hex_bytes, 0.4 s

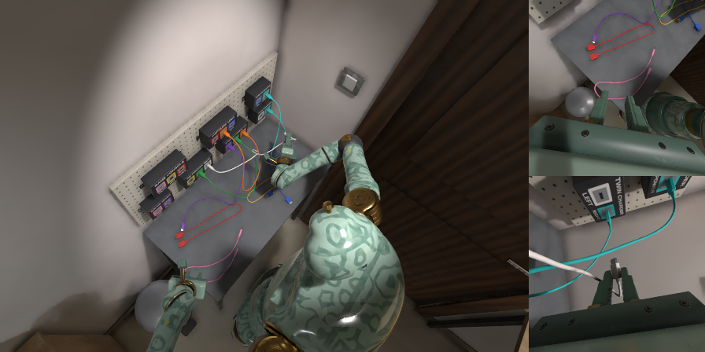R 222 1104 759, 16 2 99, 1 -100 2, 16. L -120 1111 177, 6 87 49, 99 -1 -11, 30. Base. Camera 2103, 10 89 45, 99 -11 0

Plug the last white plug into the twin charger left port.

8307E48423AC7F2580FF8800800800800800800BA2800800800
